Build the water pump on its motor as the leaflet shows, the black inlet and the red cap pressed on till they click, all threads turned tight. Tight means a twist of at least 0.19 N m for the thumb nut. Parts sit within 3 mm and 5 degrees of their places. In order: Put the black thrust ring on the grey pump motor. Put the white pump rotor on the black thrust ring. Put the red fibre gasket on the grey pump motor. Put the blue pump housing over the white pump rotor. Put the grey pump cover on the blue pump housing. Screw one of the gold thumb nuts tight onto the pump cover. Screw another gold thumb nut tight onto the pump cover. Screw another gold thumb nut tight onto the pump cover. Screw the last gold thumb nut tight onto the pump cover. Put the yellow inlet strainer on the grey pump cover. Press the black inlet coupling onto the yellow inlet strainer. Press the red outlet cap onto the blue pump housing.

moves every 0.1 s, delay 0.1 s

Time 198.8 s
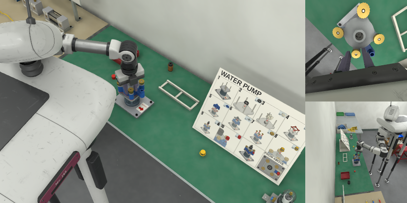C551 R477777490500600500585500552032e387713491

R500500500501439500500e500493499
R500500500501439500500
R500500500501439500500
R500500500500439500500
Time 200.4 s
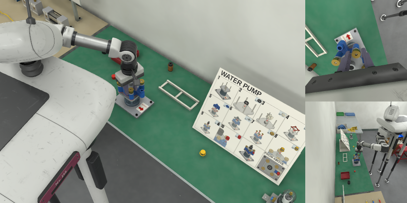C551 R477777490500600500430500428032e388699488

hold
R500500500
hold
hold
R500500500500500500493
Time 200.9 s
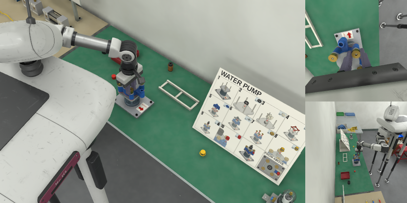C551 R477777490500600500436500424023e389698488

R500500500500500500504
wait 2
R500500500500523500500
R500500500500547500500
R500500500499560500500e496515503
R500500500499560500500
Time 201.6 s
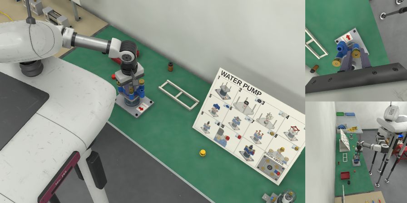C551 R477777490500600500411500455023e388700489

R500500500499560500500
R500500500500561500500
R501500500500561500500e499514503
R501500500499561500500
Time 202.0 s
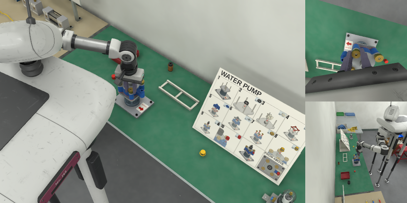C551 R477777490500600500406500535023e387705489

R501500500499561500500
R501500500499561500500
R501500500499561500500
R501500500499561500500
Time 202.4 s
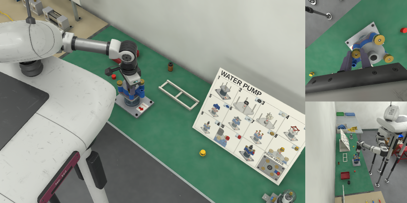C551 R477777490499600500473500596023e387711491

R501500500499561499500e499514501
R501500500499561499500
R501500500499561499500
R501500500499561500500
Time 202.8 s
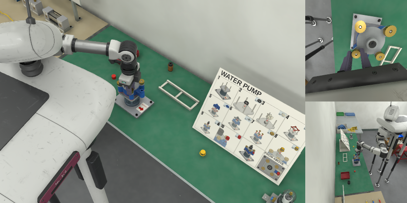C551 R477777490500600501553499585023e386715491

R501500500499561500500
R501500500499561500500
R501500500499560500500e500510501
R501500500499560500500
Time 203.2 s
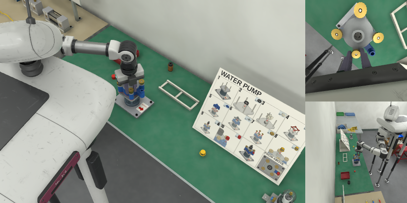C551 R477777490500600500598500517023e386718491

R501499500499561500500
R501499500499561500500
R501499500500561500500
R501499500500561500500
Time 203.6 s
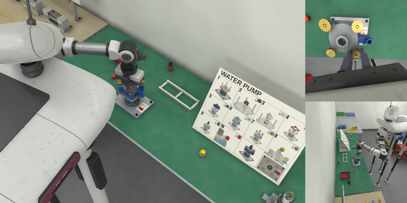C551 R477777490500600500579500439023e386721491

R501499500500561500500
R501499500499557500510
R501499500499538500509
hold
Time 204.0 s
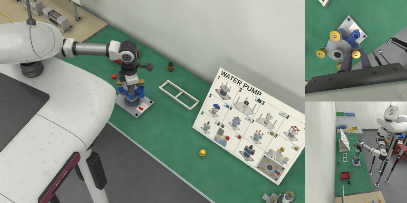C551 R477777490499600500518500402023e387722492

R501499500500503499500
hold
R500500499
hold
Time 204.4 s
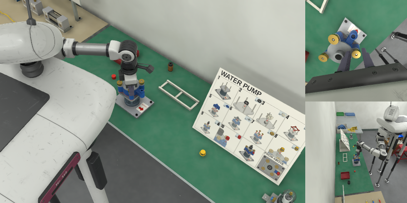C551 R477777490500600500516500401032e386722492

hold
hold
R500500500500477500500
R500500500500454500500e501498500
R500500500501440501500
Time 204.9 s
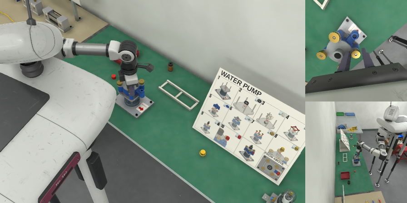C551 R477777490500600500543500410032e386722491

R500500500501439501500
R500500500501439500500
R500500500500439500500
R499500500500439500500
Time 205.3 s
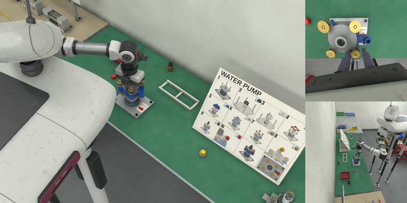C551 R477777490500600500596500472032e387719492

R500500500500439500500
R500500500501439500500e498495499
R500500501501440500500
R500500501501440500500
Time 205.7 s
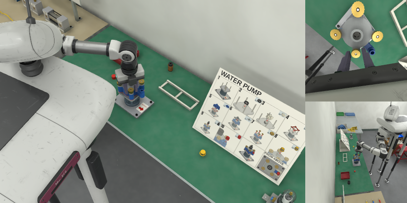C551 R477777490500600500585500552032e386717491

R500500500501439500500
R500500500500439500500
R500500500500439500500
R500500500501439500500
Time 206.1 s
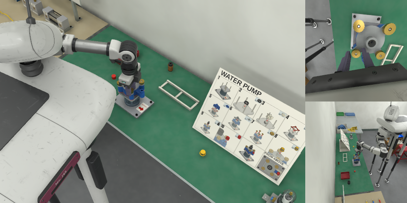C551 R477777490500600500519500598032e387713491

R500500500501439500500e500493499
R500500500501440500500
R500500500500439499500
R500500500501439500500
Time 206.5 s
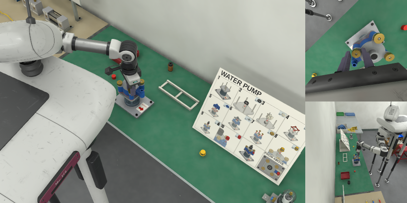C551 R477777490500600500449500586032e387711491

R500499500501439500500
R500499500500440500500
R499500500500439500500
R500500500500439500500
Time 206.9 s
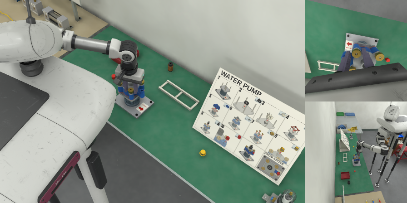C551 R477777490500600500400500509032e387705489

R500500500501439500500e502490498
R500500500501440500500
R500500500500444500485
R500500500500463500500
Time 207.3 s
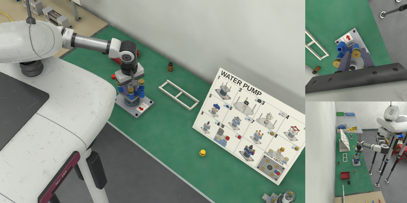C551 R477777490500600500425500434032e388700489

R500500500500483500500
hold
hold
hold
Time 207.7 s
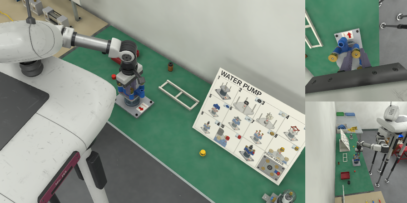C551 R477777490500600500436500423023e388699488

R500500500500501500494
hold
hold
R500500500500523500500
R500500500500546500500
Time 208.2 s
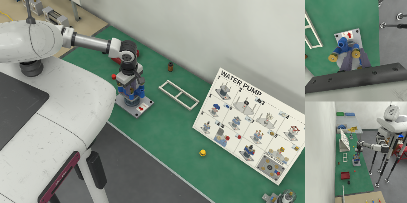C551 R477777490500600500429500430023e388700489

R500500500500560500500
R500500500499560500500e498515503
R500500500499561500500
R500500500499561500500
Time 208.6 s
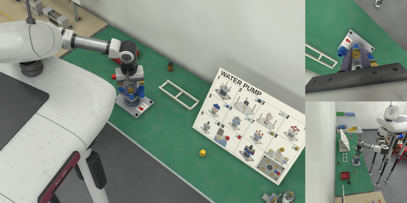C551 R477777490500600500400500494023e387703489

R501500500500561500500
R501500500500560500500
R501500500499561500500e499514503
R501500500499561500500
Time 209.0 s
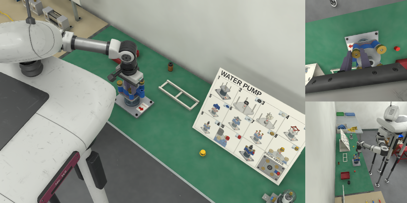C551 R477777490500600500436500577023e387709490

R501500500499561500500
R501500500499561500500
R501500500499561500500
R501500500499561500500
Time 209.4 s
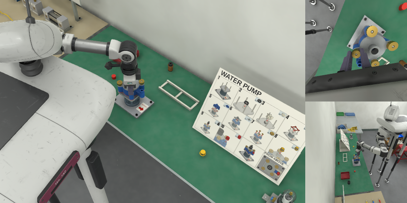C551 R477777490500600501514500599023e387713491

R501500500499561500500e498511501
R501500500499561500500
R501500500498561500500
R501500499498561500500
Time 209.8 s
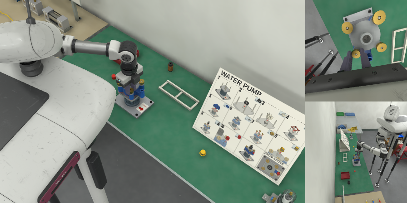C551 R477777490500600501583500556023e386717491

R501499499499560500500
R501499499499560500500
R501499499499561500500e500509501
R501499499499561500500
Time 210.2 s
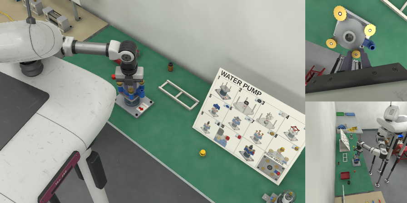C551 R477777490500600500597500476023e386719491

R501499499499561500500
R501499499499561500500
R500499499499561500500
R500499499499557500510
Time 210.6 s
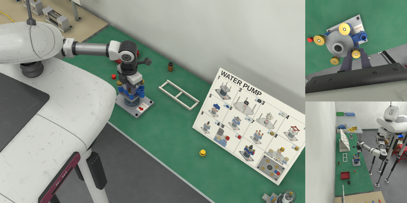C551 R477777490500600500548500412023e386722491

R500499500499538500509
hold
R500499500500503500500
hold
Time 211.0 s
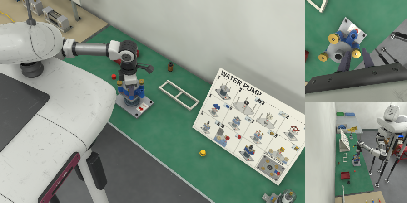C551 R477777490500600500516500401032e386723492

hold
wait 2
R500500500500478500500
R500500500500457500500
R500500500500444500500e501496500
